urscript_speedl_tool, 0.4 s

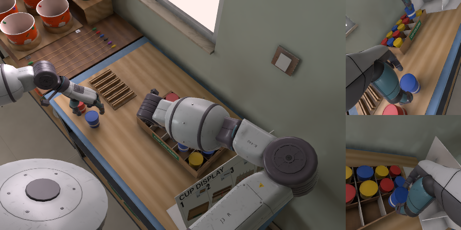R 71 1016 551, -1 100 -1, 100 1 0, 31, tips 22 22 153, 22 92 154, 9 55 82. L -322 1069 702, 0 100 0, -100 0 -9, 48, tips 21 -11 153, 22 -105 155, 9 -54 93. Camera 1169, 2 84 54, 100 -2 0

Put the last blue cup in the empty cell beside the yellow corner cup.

speedl(in_tool([0.006, 0.001, 0.124, 0.00, 0.00, 0.00]), a=5) # right
rq_move(220) # right
set_thumb([0.000, 0.000, 0.000]) # right
set_index([0.000, 0.000, 0.000]) # right
set_middle([0.000, 0.000, 0.000]) # right
speedl(in_tool([0.002, -0.001, 0.047, 0.00, -0.01, 0.00]), a=5) # left
rq_move(177) # left
set_thumb([0.000, -0.015, 0.000]) # left
set_index([0.000, 0.018, 0.000]) # left
set_middle([0.000, 0.000, 0.000]) # left
